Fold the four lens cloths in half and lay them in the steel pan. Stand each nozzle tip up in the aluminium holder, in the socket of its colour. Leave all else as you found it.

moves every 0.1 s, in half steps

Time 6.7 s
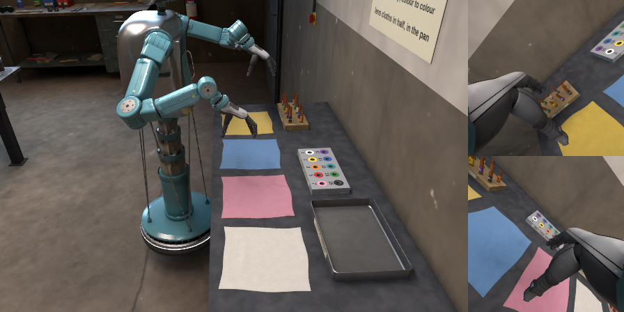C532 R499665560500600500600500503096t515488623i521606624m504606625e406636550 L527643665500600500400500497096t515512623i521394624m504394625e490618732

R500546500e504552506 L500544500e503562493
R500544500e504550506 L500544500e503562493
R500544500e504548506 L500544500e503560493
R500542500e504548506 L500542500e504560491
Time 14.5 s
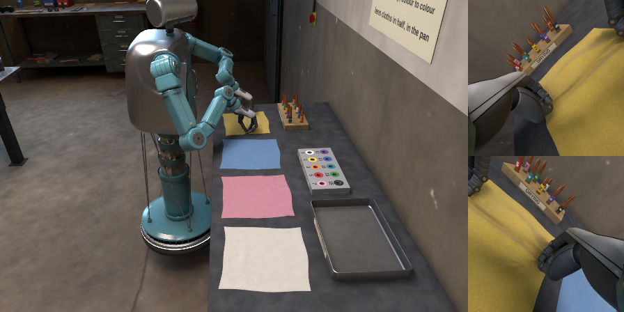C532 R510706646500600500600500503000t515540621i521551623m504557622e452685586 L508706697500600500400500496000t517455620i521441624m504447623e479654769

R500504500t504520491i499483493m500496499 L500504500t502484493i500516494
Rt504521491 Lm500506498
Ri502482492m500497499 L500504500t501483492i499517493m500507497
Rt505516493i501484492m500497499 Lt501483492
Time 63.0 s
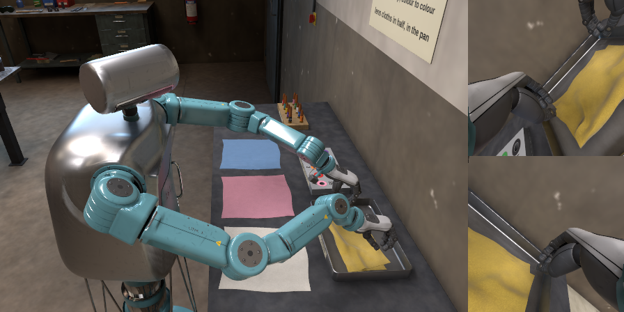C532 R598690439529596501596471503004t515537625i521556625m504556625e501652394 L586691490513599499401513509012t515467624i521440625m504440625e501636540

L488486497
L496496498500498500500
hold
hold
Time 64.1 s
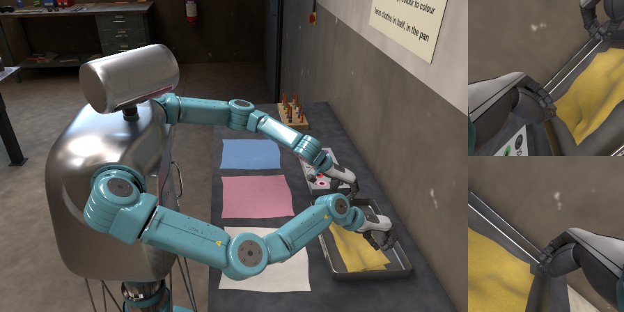C532 R598690439529596501596470503004t515537625i521556625m504556625e501652394 L585689490514599500401514506012t515467624i521440625m504440625e501636541

R450484490500502509500t500489500i500511500m500512500e493508455 L454488490t501511500i500488500m500489500
R436480485499502511500t500484500i500516500m500516500 L443486489500496500500t500516500i500484500m500486500
R435482487499502511500t500482500i500517500m500517500 L443486489500496500500t500513500i500487500m500487500e492492527
R433486486499502511500 L443490489
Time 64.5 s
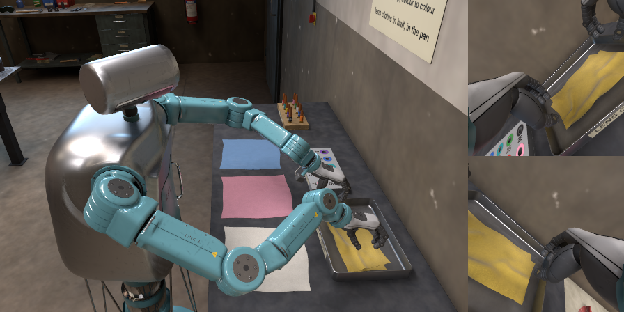C532 R586686437523597500597477502035t515522625i521572625m504572625e499654384 L574686487514599500401514503041t515481624i521425625m504426625e499636547

R430492485499502511500 L441494485499498502500
R425500485500502509500 L436500481500498504500
R423504486500502509500 L435502483500500504500
R419506484500502509500 L433504482499500506500
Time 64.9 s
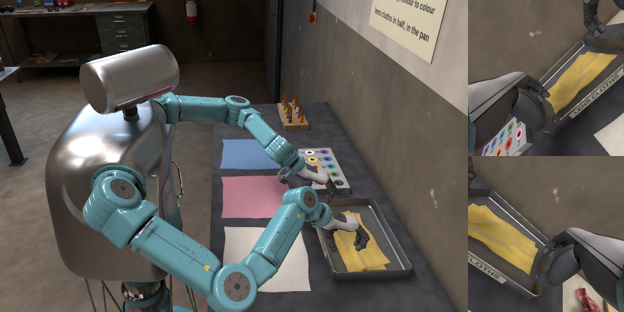C532 R570685434518598500598482500048t514515625i521578625m504578625e494658376 L560685484513599500401513503048t515484624i521422625m504422625e497637551

R417506483500502509500e475510459 L432504481501500507500e497500505
R415506482500502509500 L430504480e499500502
R414506482498502508500 L429504478500502504500e497504501
R415508482498502510500 L428504479499502506500e499508497
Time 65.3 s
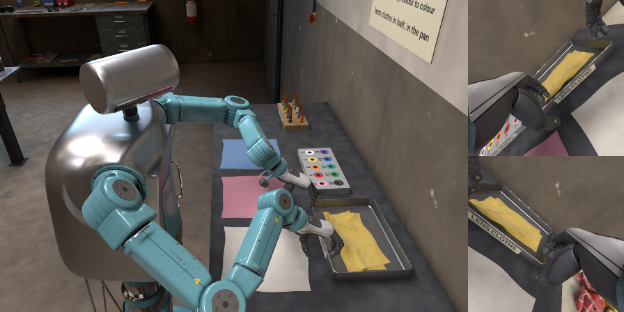C532 R551687430513599500599487499048t515515625i521578625m504578625e487660367 L545686480510600500401510503048t515485624i521422625m504421625e496637552

R415508482499504511500 L430504480501500507500e501508494
R417506483500504509500 L432504479501500507500e502510490
R421504485500502509500 L434504480e503510488
R423508486500502509500 L436506481500500504500
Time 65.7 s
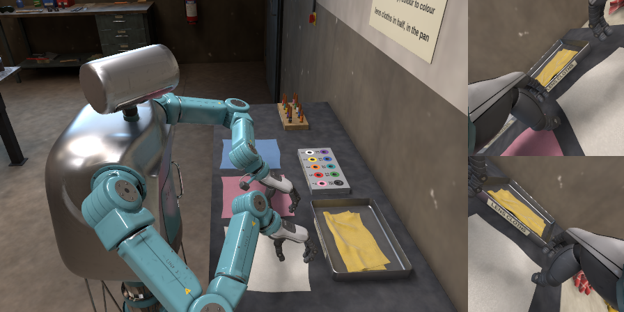C532 R534688427507600500600493497048t515515625i521578625m504578625e482663361 L530687476506600500400506503048t515485624i521422625m504421625e497639551

R427510486498502508500 L441510484499500506500
R436520485499500506500 L451524486501500507500
R443534489499500506500 L459538488502500505500
R446540488499500506500 L464544487500500504500
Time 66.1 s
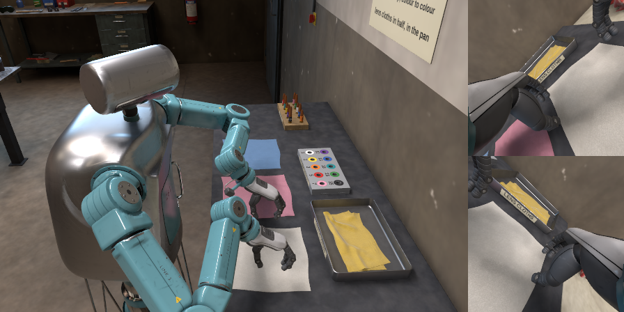C532 R519692424502600500600498497048t515515625i521578625m504578625e475665357 L519692473502600500400502503048t515485624i521422625m504421625e496644547

R452536489499500506500 L468540489500500504500
R469522494 L479524492
hold
L500502500
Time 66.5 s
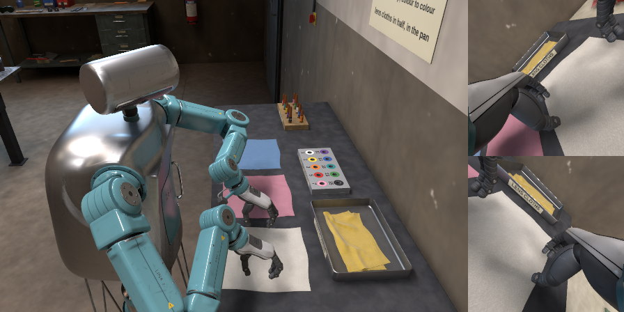C532 R512697423500600500600500497048t515515625i521578625m504578625e470667355 L514697471500600500400500503048t515485624i521422625m504421625e495648545

hold
hold
hold
R500508500 L502506501
R500516500 L502514501
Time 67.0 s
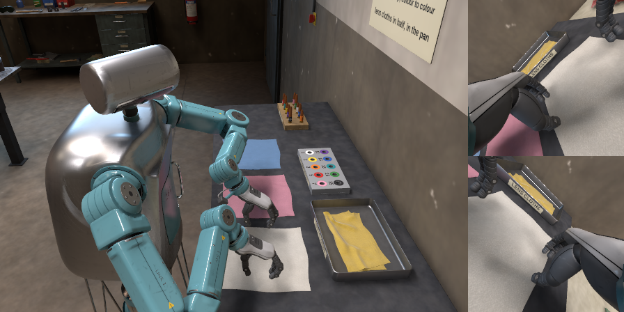C532 R512698423500600500600500497048t515515625i521578625m504578625e470667355 L515698471500600500400500503048t515485624i521422625m504421625e495649546

R501520498 L502520501e497502501
R501522498 L500522500
R500522500 L500520500500502500500
R500522500 L500522500
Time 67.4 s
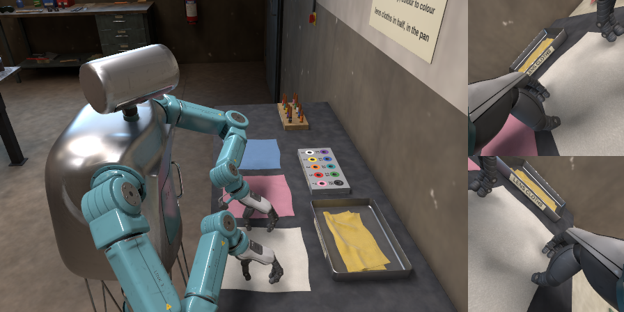C532 R513702423500600500600500497048t515515625i521578625m504578625e468668354 L515702471500600500400500504048t515485624i521422625m504421625e494650546

R502520501501500498500 L502520501
R502518501 L502516501
R500510500 L500510500
hold
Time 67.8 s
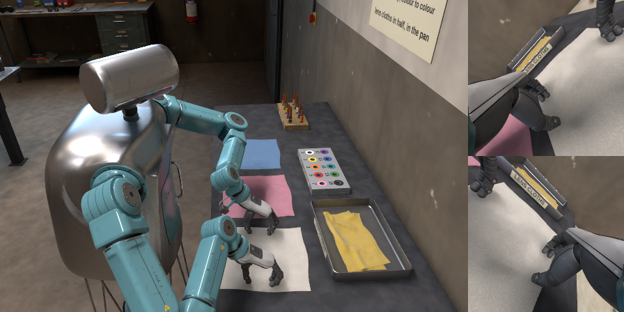C532 R513705423500600500600500497048t514515625i521578625m504578625e467669354 L515705471500600500400500504048t515485624i521422625m504422625e494651546

Rt501500500
hold
Rt501504500i500497500m500498500 Lt500496500i500502500m500502500
Rt501506500i500495500m500495500 Lt500494500i500505500m500505500
hold
Ri500496500m500495500 Lt500495500i500505500
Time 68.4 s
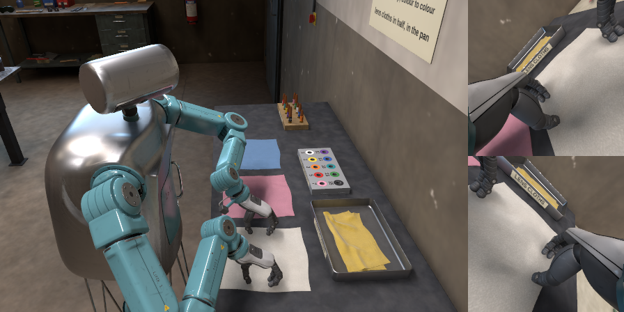C532 R513705423500600500600500497043t514516625i521574625m504575625e467669354 L515705471500600500400500504042t515481624i521426625m504424625e494651546

Rt501501500i500496500m500495500 Lt500495500i500504500m500505500
Ri500496500m500495500 Li500504500
Ri500496500m500495500 Lt500495500i500504500m500505500
Ri500496500m500495500 Lt500495500i500504500m500505500
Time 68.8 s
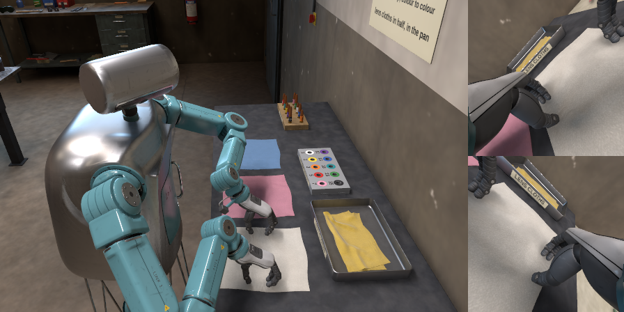C532 R513705423500600500600500497039t514516625i521570625m504570625e467669354 L515705471500600500400500504036t515479625i521430625m504428625e494651546

Ri500496500m500495500 Lt500494500i500505500m500505500
Ri500496500m500495500 Lt500493500i500505500m500505500
R500504500i500496500m500495500 Lt500497499i500505500m500505500
Ri500496500m500495500 Li500505500m500505500
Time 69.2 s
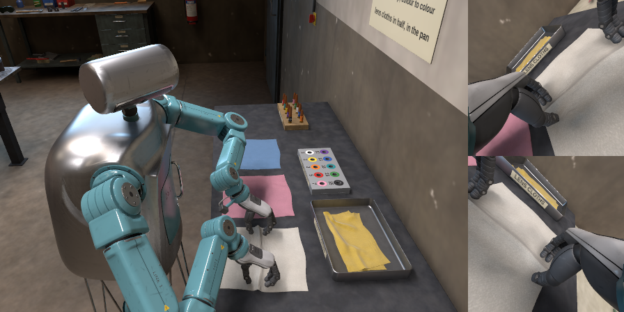C532 R513705423500600500600500497035t515515625i521565625m504565626e467669354 L515705471500600500400500504028t515477625i521435625m504433626e494651546

Ri500495500m500494500 Li500505500m500506500
Ri500495500m500494500 Li500505500
Ri500495500m500499499 Li500506500m500506500
Ri500495500 Li500506500m500501499
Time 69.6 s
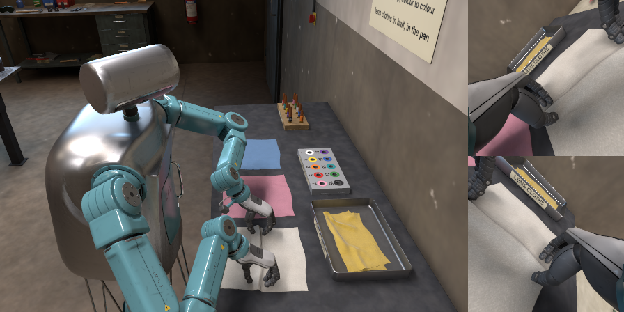C532 R513705423501600500600499497029t515517625i521559625m504563626e467669354 L515705471501600500400501504022t515475624i521441626m504436626e494651546

Ri500495500 Li500506500
Ri500495500 Li500506499
Ri500493499 Li500507499
Rt500506500i500497499 Lt500497500i500504499m500501500
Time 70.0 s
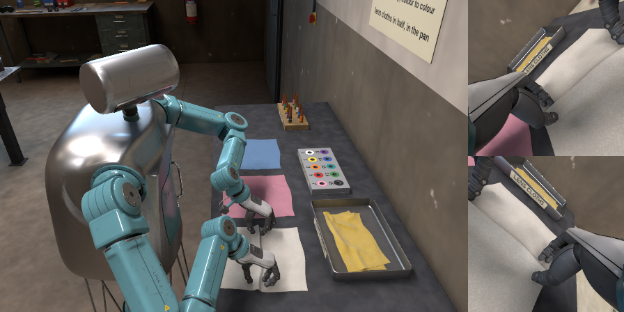C532 R513705423501600500600499496028t515517625i521556626m504563625e467669354 L515705471501600500400501504019t515475624i521445626m504437625e494651546

Rt500510499i499494498m500498500 Lt500493499i499506498m500502500
Rt501514498i499492497m500496499 Lt501489498i499508496m500504499
Rt501514498i499492497m500495499 Lt501490498i499508497m500504499
Rt501513498i500494498 Lt500501501i501500501m500501501
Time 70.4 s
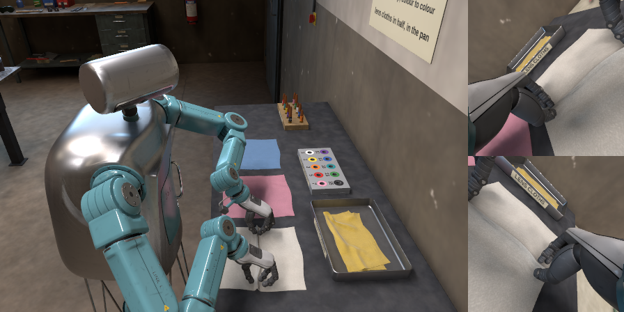C532 R513706423500600500600500497014t515525624i521549624m504559624e466669354 L515706472500600500400500504006t516467623i520452624m504440624e494651546

Rm500497499 Lt499500501i501500501m500503501
Rt500507499i500497500m500497500 Lt499499501i501501500m500503501
Rt500506499i500497500 Lt500496501m500504501
Rt500506498i500497499m500497500 Lt500496501m500505500
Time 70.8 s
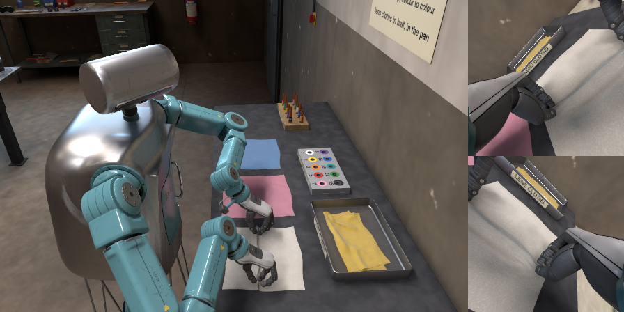C532 R513706423500600500600500497005t516531623i521546624m504556624e466669354 L515705471500600500400500504005t515467624i522452625m504442626e494651546

Rt500507498i499496499m500497500 Lt500495500m500501500
Lt500493500
Rt500507499 Lt500492499
Rt501508499i500495498m500498500 Lt500494498i499501500m500503499
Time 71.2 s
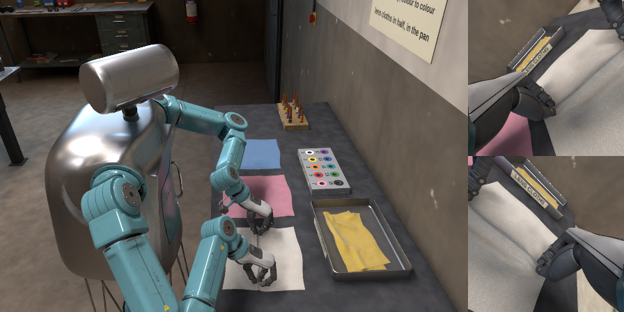C532 R513706423500600500600500496002t515532623i520545624m504553624e466669354 L515705471500600500400500504002t515464626i522450625m504443626e494651546

Rt501509498 Lt501490497i499505499m500505499
Rm500498500 Lt501487495i498508497m501506498
Rt501510498m500498500 Li499509497
hold
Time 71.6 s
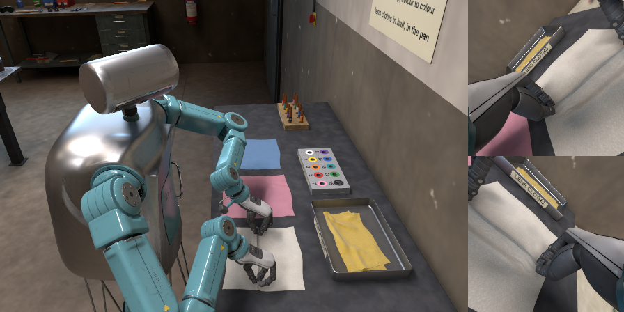C532 R513706423500600500600500496001t515532624i521545624m504551624e466669354 L515705471500600500400500504000t515462624i521450626m505448624e494651546

Rm500498500
hold
Rt501510497
Rm500499499
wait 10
R500496500e508494497 L502496501
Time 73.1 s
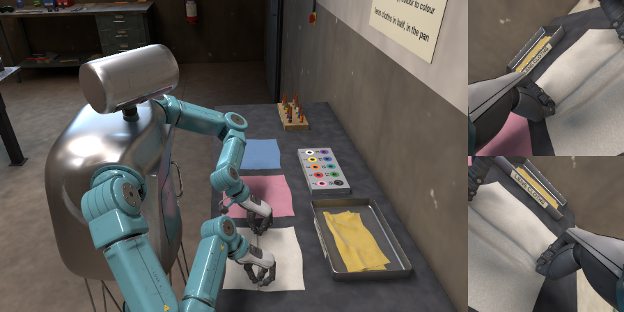C532 R513705423500600500600500497000t516533624i521546624m504548623e466669354 L515705471500600500400500504000t515462624i522451625m505449624e494651546

R502488501 L502488501
R503482499 L502482501
R500478500 L500478500499500497500
R500478500501500498500 L500476500
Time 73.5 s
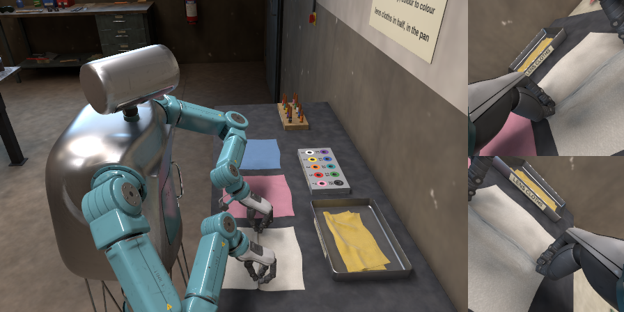C532 R513702423500600500600500496000t515534624i521546624m504548623e469667354 L515702471500600500400501504000t514462624i522451625m505449624e494650546

R500478500 L502476501
R503478499 L502478501e507484499
R502478501498500499500 L500480500
R500480500 L500480500501500498500
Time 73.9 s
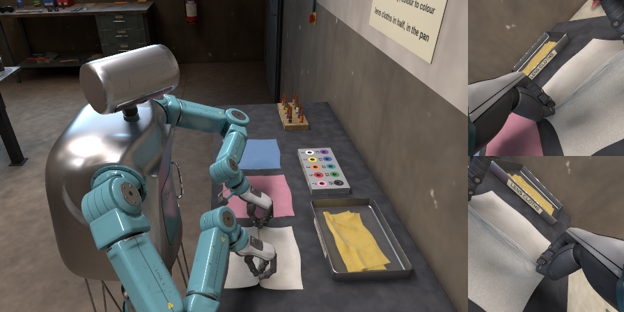C532 R513697423501600500600499496000t515534624i521546624m504548623e470666354 L515697472501600500400501504000t514462624i522451625m505449624e495647546

R500482500 L500482500
hold
hold
R500500500 L500500500
hold
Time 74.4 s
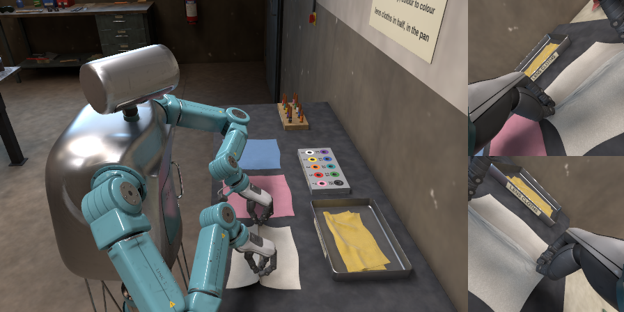C532 R513695423501600500600499496000t515534624i521546624m504548623e471666355 L515695472502600500400502504000t514462624i522451625m505449624e496647546

R500496500501500498500 L502496501
R508484502 L506484501501500498500
R515470501499500497500 L513470501499500497500
R519462502500500496500 L517462501499500497500
